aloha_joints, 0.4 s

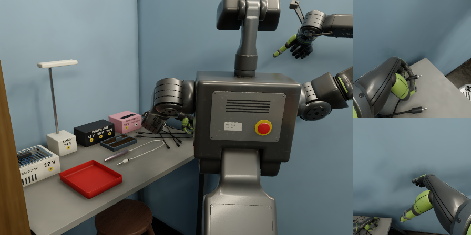R joints 28 131 31 141 -75 65 -49, 325 -209 496, 60 44 -67, 64 -77 7, 96, tips 15 -12 123, 21 106 124, 4 106 125, -13 107 122, -28 104 102. L joints 51 16 -26 47 73 -81 -35, 574 125 34, -35 -29 -89, -65 76 1, 1, tips 17 -35 107, 19 -55 108, 6 -46 62, -10 -43 55, -22 -42 50. Torso joints 425. Base. Camera -836 171 624, 94 3 -33, 4 -100 2
[0.896, 0.277, -0.461, 0.827, 1.268, -1.408, -0.613, 0.01, 0.017, -0.035, 0.107, 0.019, -0.055, 0.108, 0.006, -0.046, 0.062, -0.010, -0.043, 0.055, -0.022, -0.042, 0.050, 0.494, 2.288, 0.549, 2.456, -1.309, 1.138, -0.848, 1.00, 0.015, -0.012, 0.123, 0.021, 0.106, 0.124, 0.004, 0.106, 0.125, -0.013, 0.107, 0.122, -0.028, 0.104, 0.102, 0.425, 0.000, 0.000, 0.000]

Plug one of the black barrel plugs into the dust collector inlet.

[0.779, 0.380, -0.428, 1.105, 1.247, -1.413, -0.387, 0.01, 0.019, -0.046, 0.101, 0.021, -0.045, 0.102, 0.006, -0.046, 0.063, -0.010, -0.043, 0.055, -0.022, -0.042, 0.050, 0.495, 2.288, 0.549, 2.456, -1.308, 1.139, -0.848, 1.00, 0.015, -0.012, 0.123, 0.021, 0.106, 0.124, 0.004, 0.106, 0.125, -0.013, 0.107, 0.122, -0.028, 0.104, 0.102, 0.425, 0.000, 0.000, 0.000]
